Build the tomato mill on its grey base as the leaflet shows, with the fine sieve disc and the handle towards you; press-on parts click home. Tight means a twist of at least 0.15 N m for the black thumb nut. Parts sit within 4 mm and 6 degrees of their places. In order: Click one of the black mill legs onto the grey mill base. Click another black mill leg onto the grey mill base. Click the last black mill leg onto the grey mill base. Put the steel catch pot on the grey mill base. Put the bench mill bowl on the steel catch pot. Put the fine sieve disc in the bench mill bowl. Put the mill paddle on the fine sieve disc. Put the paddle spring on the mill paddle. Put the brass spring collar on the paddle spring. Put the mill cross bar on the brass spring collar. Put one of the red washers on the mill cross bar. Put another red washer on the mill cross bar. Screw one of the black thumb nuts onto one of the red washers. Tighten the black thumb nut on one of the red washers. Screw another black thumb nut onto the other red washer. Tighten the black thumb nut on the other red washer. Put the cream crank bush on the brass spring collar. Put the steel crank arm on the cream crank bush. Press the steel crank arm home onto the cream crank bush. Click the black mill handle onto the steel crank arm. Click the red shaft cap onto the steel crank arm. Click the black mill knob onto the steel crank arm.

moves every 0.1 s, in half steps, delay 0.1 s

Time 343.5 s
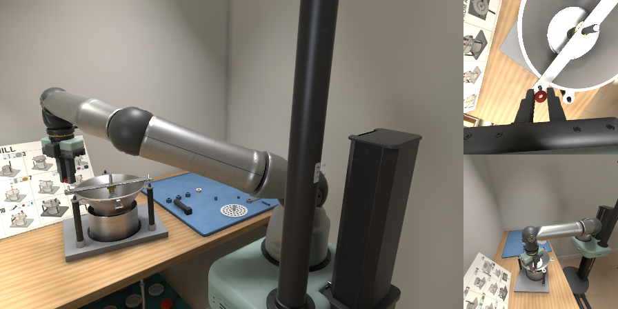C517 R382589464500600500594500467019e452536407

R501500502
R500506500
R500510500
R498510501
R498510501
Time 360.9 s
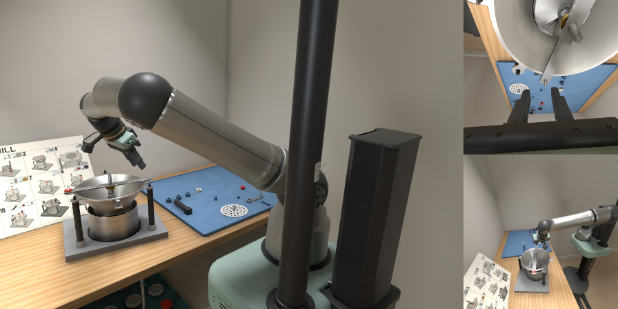C517 R434583488535587536429500570032e463517395

R580510565493532508500e496488558
R580510565493532508500e496490562
R582510564493532508500e498492565
R580510565496530509500e500492569
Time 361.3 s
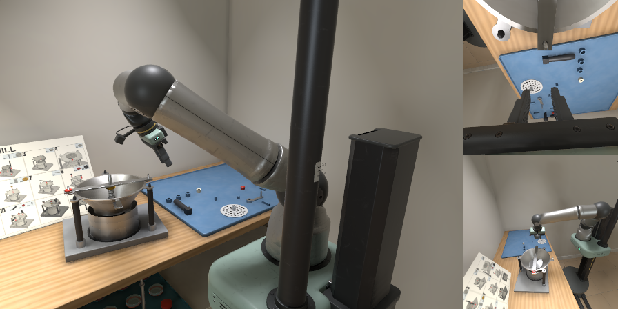C517 R452585503537590522448500586032e462515409

R580510565496530509500e502494572
R578510564496532509500e505498578
R579510566497532511500e509500580
R579510566499532510500e512500583
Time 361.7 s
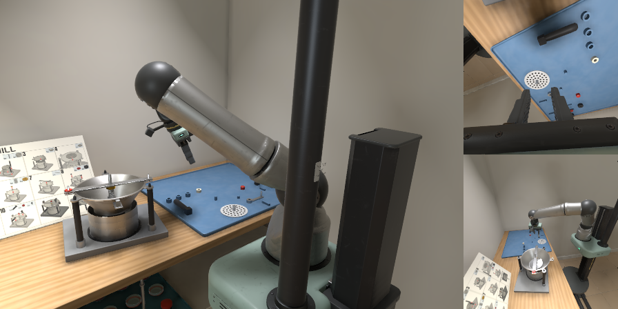C517 R470588517534594510471500596032e463514426

R580510565499532510500e515502583
R579510566499530510500e519506586
R579510566500530512500e524510587
R577510567501532511500e530510586
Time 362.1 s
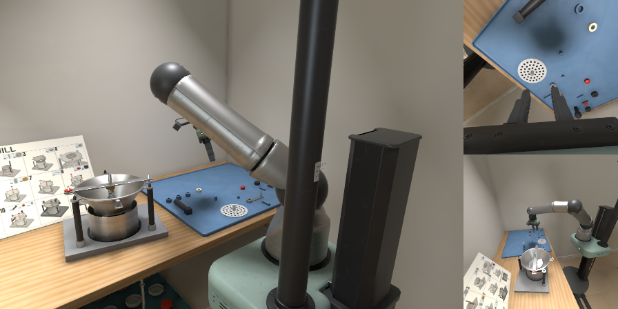C517 R488590532527596501495500600032e468516446

R580510567501532511500e536512588
R580510567501532511500e539518588
R577512567501532511500e544520585
R577512567503532510500e549520583
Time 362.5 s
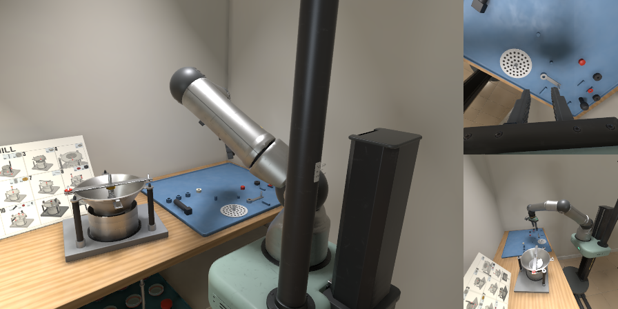C517 R506592547519598496520500598032e477519465

R578514568503530510500e554524580
R578518568506530510500e558528578
R578522568506532510500e563530575
R574528566506530510500e567534570
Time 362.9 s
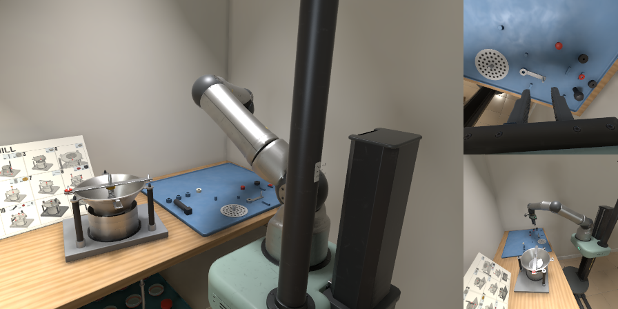C517 R523596563510599495543500590032e490526483

R574536566507530508500e567540565
R570548562507528508500e567546561
R562558557507524508500e565546553
R552572547506520506500e552552544
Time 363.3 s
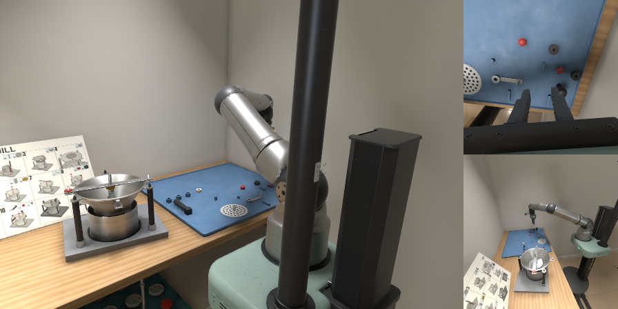C517 R539605577503600497562501578032e505536497

R539578536505516504500e539552533
R521568520e520542519
R507548508503504501500
R499524503
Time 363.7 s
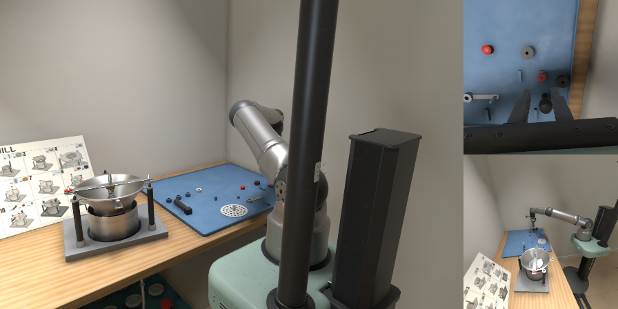C517 R547621583500600499570501572032e511545503

hold
hold
hold
R499510498
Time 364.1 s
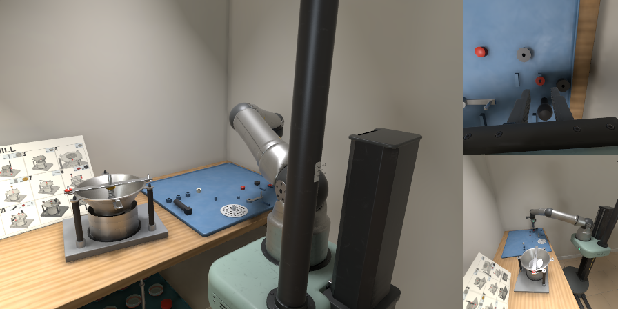C517 R547622584500600500570500571032e511546503

R499522498
R497540499
R498552501
R500550500
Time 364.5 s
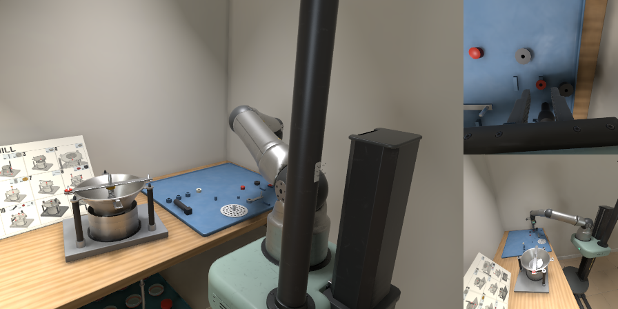C517 R546631583500600500570500571032e511549504

R500540500
R502528499
R500520500
R500510500
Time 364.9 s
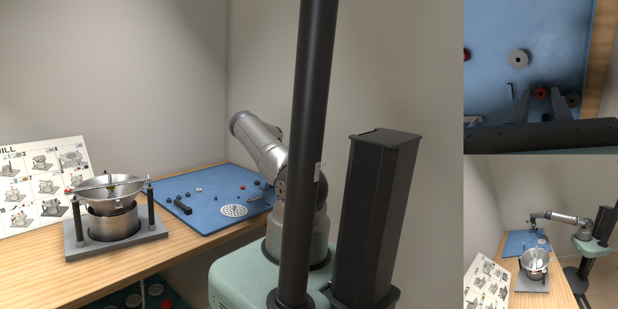C517 R546638583500600500570500571032e511553504

hold
hold
R500500500500500500497
hold
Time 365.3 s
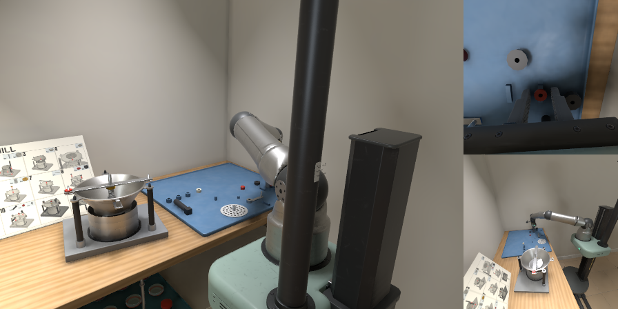C517 R546638583500600500570500571029e511553504

R500500500500500500497
hold
R498500501500500500497
hold
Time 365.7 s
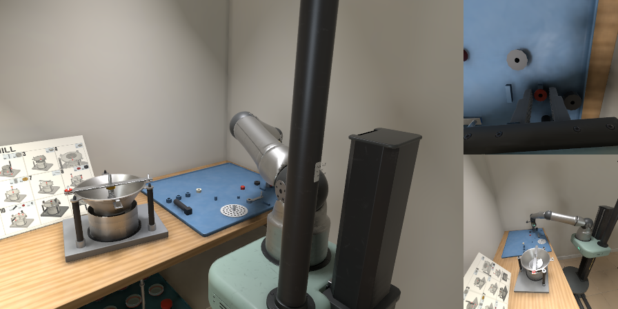C517 R546638583500600500570500571023e511553504

R500500500500500500497
hold
R500500500500500500497
hold
hold
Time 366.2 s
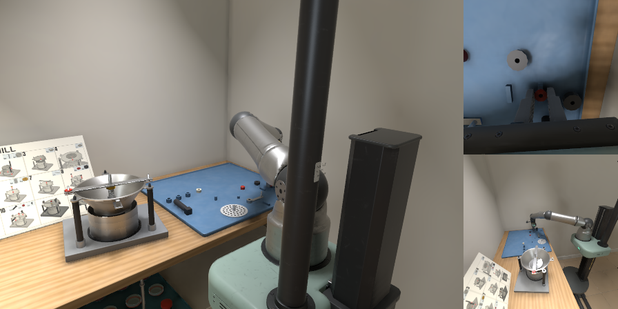C517 R546638583500600500570500571019e511553504

hold
R494480494e483492491
R483460487
R462448469
R444450454499498498500
